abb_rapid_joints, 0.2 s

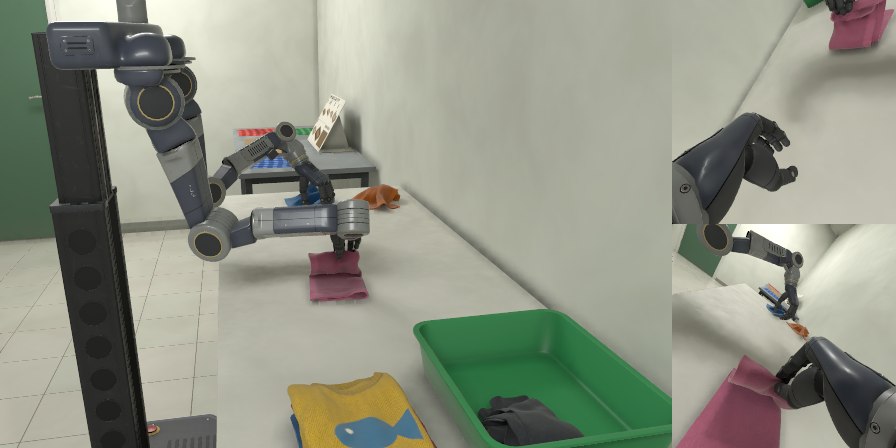R joints -11 22 32 77 51 -105 -92, 455 -96 893, 4 42 -91, 9 90 42, 2, tips 14 36 124, 18 53 126, 5 53 127, -13 47 122, -28 49 109. L joints 24 16 6 95 33 -95 -61, 455 289 891, 0 0 -100, -78 63 0, 32, tips 15 -23 125, 21 -70 125, 4 -70 125, -13 -70 121, -27 -73 109. Torso joints 650. Base. Camera 222 -1361 1377, 17 94 -31, 98 -18 -1
T_ROB_R: MoveAbsJ [-11.1,21.8,32.0,76.9,51.1,-105.3,-91.7], vmax, fine, tool0;
T_ROB_R: g_MoveTo 2.1;
T_ROB_R: Set_thumb [13.5,35.6,124.0];
T_ROB_R: Set_index [18.1,52.9,126.2];
T_ROB_R: Set_middle [5.1,52.5,127.1];
T_ROB_R: Set_ring [-13.0,47.1,121.5];
T_ROB_R: Set_little [-28.0,48.6,109.4];
T_ROB_L: MoveAbsJ [23.9,15.7,6.0,94.8,32.6,-94.5,-61.4], vmax, fine, tool0;
T_ROB_L: g_MoveTo 31.5;
T_ROB_L: Set_thumb [14.9,-23.3,124.6];
T_ROB_L: Set_index [21.2,-69.8,125.3];
T_ROB_L: Set_middle [4.1,-70.0,125.1];
T_ROB_L: Set_ring [-12.9,-70.3,121.3];
T_ROB_L: Set_little [-27.4,-72.7,109.0];
Set_torso [649.6];
Set_base [0.0,0.0,0.0];

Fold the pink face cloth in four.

T_ROB_R: MoveAbsJ [-6.2,22.3,33.4,71.5,52.4,-107.9,-97.9], vmax, fine, tool0;
T_ROB_R: g_MoveTo 0.1;
T_ROB_R: Set_thumb [17.8,61.6,113.2];
T_ROB_R: Set_index [19.1,35.5,119.4];
T_ROB_R: Set_middle [5.1,40.7,120.9];
T_ROB_R: Set_ring [-12.9,47.5,121.2];
T_ROB_R: Set_little [-27.9,48.5,109.4];
T_ROB_L: g_MoveTo 31.7;
T_ROB_L: Set_thumb [15.0,-23.2,124.4];
T_ROB_L: Set_index [21.3,-70.3,125.3];
T_ROB_L: Set_middle [4.1,-69.8,125.1];
T_ROB_L: Set_ring [-12.9,-69.9,121.6];
T_ROB_L: Set_little [-27.3,-72.7,108.9];
Set_base [0.0,0.1,0.0];
